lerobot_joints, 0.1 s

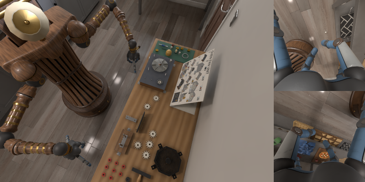R joints 70 86 -84 106 88 -96 -48, 631 -435 738, 0 0 -100, 10 99 0, 44, tips 0 -32 179, 146 0 157, 0 32 179, -146 0 157. L joints 102 99 -112 129 -97 67 73, 382 551 608, 0 0 -100, 69 72 0, 24, tips 0 22 179, 146 0 158, 0 -22 179, -146 0 158. Torso joints 25. Base. Camera 1023 -162 1938, -27 31 -91, 78 62 -2
{"right_j1.pos": 69.8, "right_j2.pos": 86.2, "right_j3.pos": -84.3, "right_j4.pos": 106.5, "right_j5.pos": 87.8, "right_j6.pos": -96.3, "right_j7.pos": -47.9, "right_grip.pos": 23, "right_thumb_x.pos": 0.0, "right_thumb_y.pos": -31.8, "right_thumb_z.pos": 179.0, "right_index_x.pos": 145.9, "right_index_y.pos": 0.0, "right_index_z.pos": 157.5, "right_middle_x.pos": 0.3, "right_middle_y.pos": 31.8, "right_middle_z.pos": 178.7, "right_ring_x.pos": -146.1, "right_ring_y.pos": 0.0, "right_ring_z.pos": 157.2, "left_j1.pos": 102.3, "left_j2.pos": 99.2, "left_j3.pos": -112.4, "left_j4.pos": 129.3, "left_j5.pos": -97.3, "left_j6.pos": 66.7, "left_j7.pos": 72.8, "left_grip.pos": 12, "left_thumb_x.pos": 0.0, "left_thumb_y.pos": 21.8, "left_thumb_z.pos": 179.0, "left_index_x.pos": 145.8, "left_index_y.pos": 0.0, "left_index_z.pos": 157.7, "left_middle_x.pos": -0.2, "left_middle_y.pos": -21.9, "left_middle_z.pos": 178.7, "left_ring_x.pos": -146.0, "left_ring_y.pos": -0.1, "left_ring_z.pos": 157.6, "t1.pos": 25.1, "forward.pos": 0.0, "left.pos": 0.0, "turn_left.pos": 0.0}

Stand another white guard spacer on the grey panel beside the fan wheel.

{"right_j1.pos": 69.8, "right_j2.pos": 86.1, "right_j3.pos": -84.4, "right_j4.pos": 106.5, "right_j5.pos": 87.7, "right_j6.pos": -96.2, "right_j7.pos": -47.9, "right_grip.pos": 22, "right_thumb_x.pos": 0.0, "right_thumb_y.pos": -31.2, "right_thumb_z.pos": 179.1, "right_index_x.pos": 146.0, "right_index_y.pos": 0.0, "right_index_z.pos": 157.4, "right_middle_x.pos": 0.3, "right_middle_y.pos": 31.2, "right_middle_z.pos": 179.1, "right_ring_x.pos": -146.2, "right_ring_y.pos": 0.0, "right_ring_z.pos": 157.1, "left_j1.pos": 101.2, "left_j2.pos": 97.4, "left_j3.pos": -114.2, "left_j4.pos": 128.9, "left_j5.pos": -99.8, "left_j6.pos": 66.4, "left_j7.pos": 77.3, "left_grip.pos": 14, "left_thumb_x.pos": 0.0, "left_thumb_y.pos": 23.8, "left_thumb_z.pos": 179.0, "left_index_x.pos": 146.3, "left_index_y.pos": 0.0, "left_index_z.pos": 157.7, "left_middle_x.pos": -0.2, "left_middle_y.pos": -23.9, "left_middle_z.pos": 178.7, "left_ring_x.pos": -145.1, "left_ring_y.pos": -0.1, "left_ring_z.pos": 157.9, "t1.pos": 25.0, "forward.pos": -0.1, "left.pos": 0.0, "turn_left.pos": 0.0}
